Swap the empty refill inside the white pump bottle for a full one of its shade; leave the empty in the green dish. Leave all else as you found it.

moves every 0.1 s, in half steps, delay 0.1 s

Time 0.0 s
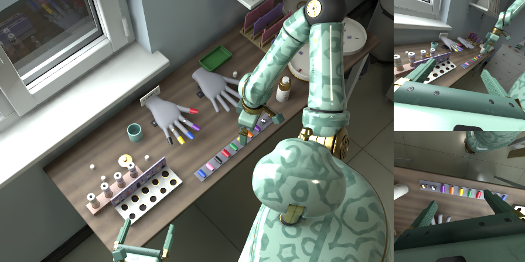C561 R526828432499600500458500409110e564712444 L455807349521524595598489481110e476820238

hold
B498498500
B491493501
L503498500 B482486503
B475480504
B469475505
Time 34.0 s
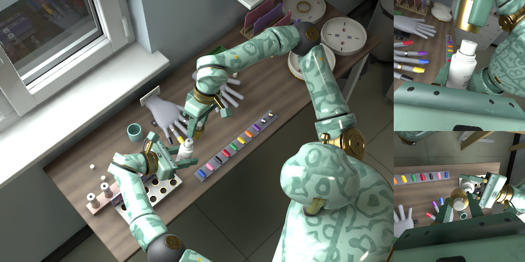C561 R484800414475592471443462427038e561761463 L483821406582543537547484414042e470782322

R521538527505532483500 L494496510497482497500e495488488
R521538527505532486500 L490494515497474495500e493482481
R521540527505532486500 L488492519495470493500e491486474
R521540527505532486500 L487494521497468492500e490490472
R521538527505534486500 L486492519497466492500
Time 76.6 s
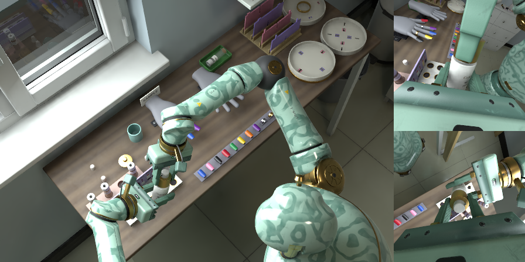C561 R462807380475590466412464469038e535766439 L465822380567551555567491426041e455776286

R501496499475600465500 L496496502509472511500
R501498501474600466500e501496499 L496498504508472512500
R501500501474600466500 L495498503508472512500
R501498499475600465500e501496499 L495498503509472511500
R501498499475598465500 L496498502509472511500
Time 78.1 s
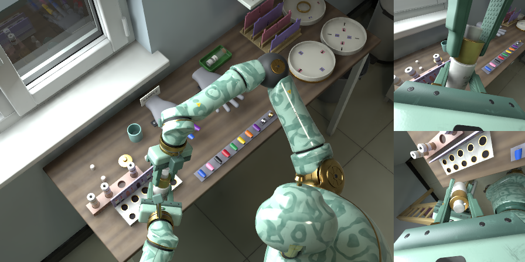C561 R462807380474590466585538536038e537761437 L459821382489542590597526500041e457762270

R501500501474600463500 L493496499508474512500
R501498501474600463500e502488494 L494494498509472514500
R504500501475596465500 L496494496508472512500
R501500501480584469500e501492496 L494496498506476511500
R501500501483568474500 L494496498505482510500
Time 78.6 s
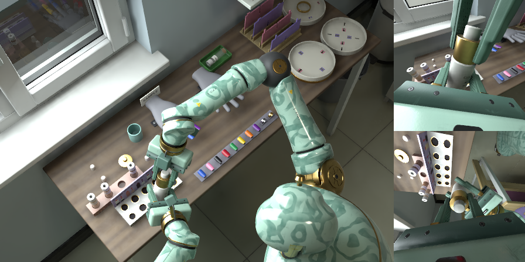C561 R462807380474590466584504446038e538758436 L458820382462533586590534526041e457763276

R503500500489540485500 L497498497503488505500
hold
L501498499501498501500
R500498500
R500498500500502500500
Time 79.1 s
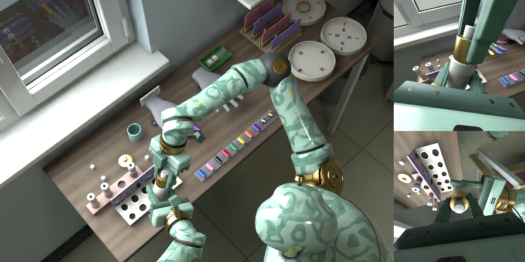C561 R462807380474591466569492428038e538758436 L457820382456530584587537533041e458764280

hold
R500498500500502500514
hold
R503498500
hold
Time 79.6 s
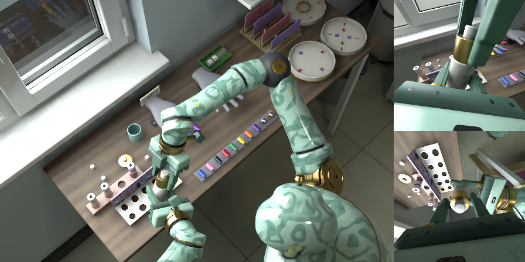C561 R462807380474591466568492427052e538758435 L457820382455530584587537533041e458764280

R501498499501496501500
R501498499508474509500
R501498499515448519500
R501498499519426527500e496510504
R501498499523412531500
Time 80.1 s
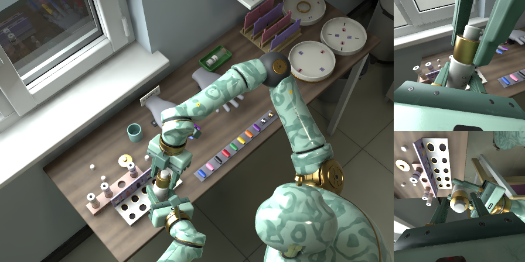C561 R462807380474591467585505448052e538758435 L457820382455530584587537533041e458764280

R501500501526406534500e495514506
R501500499526404534500
R501500499525406533500
R501498499525404535500
R501498499525404535500e498512506
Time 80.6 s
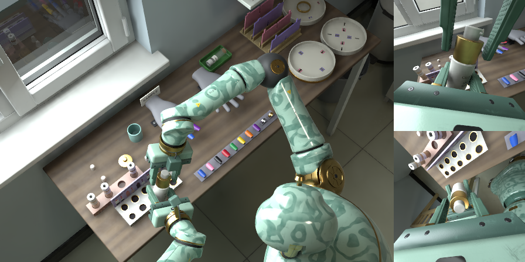C561 R462807380475591466586537536052e537760437 L457820382455530584587537533041e458764280

R501498499526406534500
R500498500526406534500
R501498499526406534500e497508503
R503498500522418530500
R500498500517436523500 L501496501501500499500
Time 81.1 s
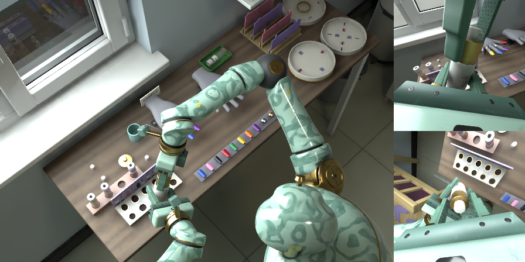C561 R462807380474591467511537592052e536763438 L457820382455530584587537533041e458764280

R496488502513468522500 L505486507504504493500
R492478503509496524500 L506476511506508487500
R489472506506508527500 L508468515507512483500
R486470509506510529500 L509464516510514480500
R486468509508510531500e523500510 L509464516510512480500
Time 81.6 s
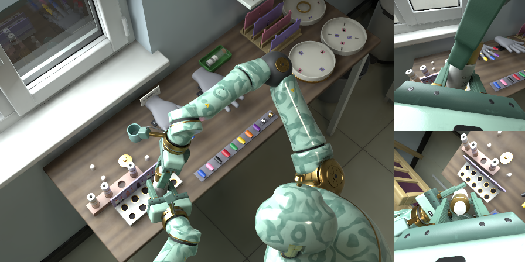C561 R459803381459587471488526596052e539762439 L458815385465530588592526528041e457763277

R488468508508508531500 L511462518512514481500
R489468509508508531500 L510462519513514482500
R489470509509506529500 L508462518513514482500
R491472508507504528500 L508464515512512484500
R495474506506504524500 L508470512509510487500
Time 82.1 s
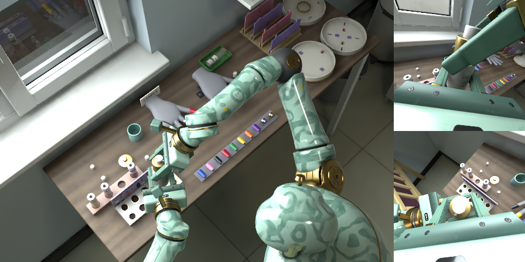C561 R456794384434573481489515598052e546761441 L460805390481525595598506518041e455766272

R499484504502502513500 L507482507505506491500
hold
hold
R501500499500500500460
R501498499501500501460
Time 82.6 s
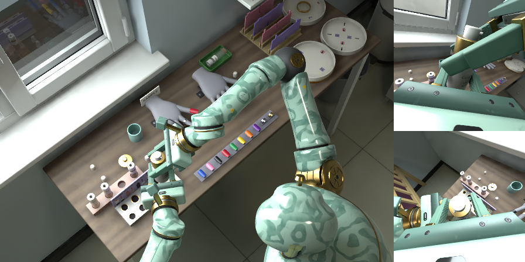C561 R455792385429568483489513599050e548761442 L461803391486523596599500514041e454768271

R503498497500500500461 L500498500
R501500499
hold
hold
hold
L503498500500500500525
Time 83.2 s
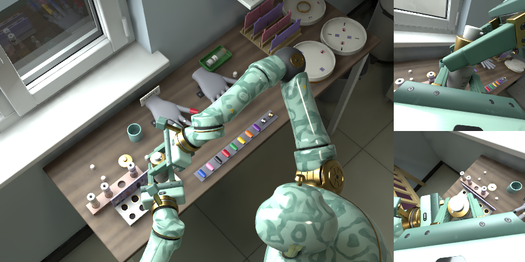C561 R455792385428568484490513599039e548761442 L461803391486523596599500514041e454768270

hold
hold
hold
L503494481
L508486448
L512480420
